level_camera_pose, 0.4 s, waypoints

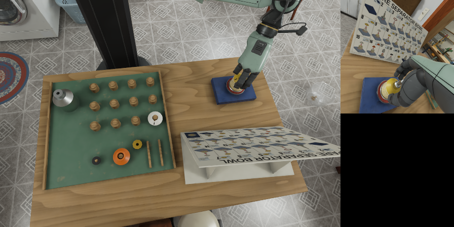R 317 591 375, 0 100 0, -45 0 -89, 56, tips 20 18 149, 31 92 150, 9 93 150, -13 52 67. Base. Camera 707, 6 94 35, 100 -6 0
R579648344500600500455500411056t500500500i500500500m500500500r500500500 B500500500

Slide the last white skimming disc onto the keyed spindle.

R578632343500600500457500410067t500495500i500507500m499506500r500497510
